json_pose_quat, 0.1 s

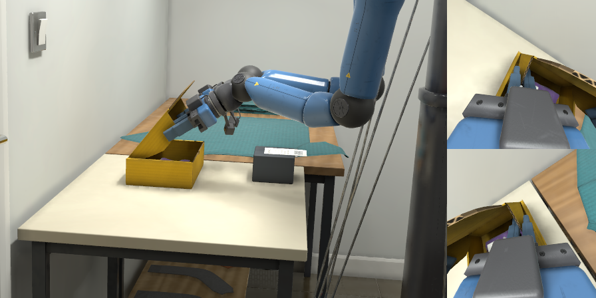R 556 -223 136, 82 -8 -56, -25 -94 -24, 10. L 558 6 139, 82 8 -56, 25 -94 23, 10. Base. Camera 262 1841 510, 8 -97 -21, -99 -9 4
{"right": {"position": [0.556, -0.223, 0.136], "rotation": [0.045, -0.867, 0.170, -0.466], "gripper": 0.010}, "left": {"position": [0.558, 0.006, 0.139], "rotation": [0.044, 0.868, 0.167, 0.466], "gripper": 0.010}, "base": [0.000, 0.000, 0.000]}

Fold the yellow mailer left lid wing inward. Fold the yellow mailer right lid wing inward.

{"right": {"position": [0.550, -0.225, 0.125], "rotation": [0.049, -0.854, 0.147, -0.497], "gripper": 0.007}, "left": {"position": [0.551, 0.008, 0.124], "rotation": [0.045, 0.856, 0.143, 0.495], "gripper": 0.007}}
